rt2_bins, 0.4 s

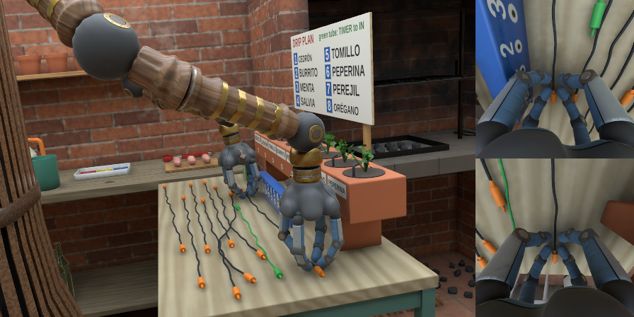R 680 -434 18, 0 0 -100, 74 -67 0, 25, tips 0 -22 179, 23 0 178, 0 22 178, -22 0 178. L 644 145 20, 15 0 -99, -66 -75 -10, 24, tips 0 21 178, 22 0 179, 0 -22 179, -21 -1 178. Base. Camera 402 -1271 434, 15 97 -20, 98 -17 -9

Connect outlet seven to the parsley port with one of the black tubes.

0 128 128 129 128 128 128 236 128 133 128 125 128 128 128 124 128 131 128 128 128 128 129 128 128 128 235 128 123 127 123 128 128 128 133 128 134 128 128 128 128 128
